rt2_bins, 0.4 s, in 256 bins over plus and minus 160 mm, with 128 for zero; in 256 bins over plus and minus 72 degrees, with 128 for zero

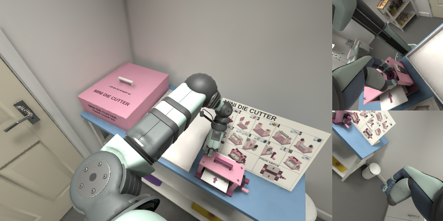R 393 -412 243, -1 0 -100, 94 35 -1, 0, tips 18 37 68, 15 38 104, 5 37 62, -9 34 56. L 468 244 124, 2 -1 -100, 84 54 1, 21, tips 13 -22 104, 20 -56 106, 5 -55 105, -8 -36 47. Base. Head 54 46. Camera 103 65 754, 40 57 -72, 81 -58 0

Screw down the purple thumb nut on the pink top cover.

0 128 127 128 128 128 128 255 128 128 128 128 128 128 128 128 128 128 128 128 129 126 128 128 128 102 178 128 131 128 128 125 128 128 126 128 128 128 128 128 128 128 128 128
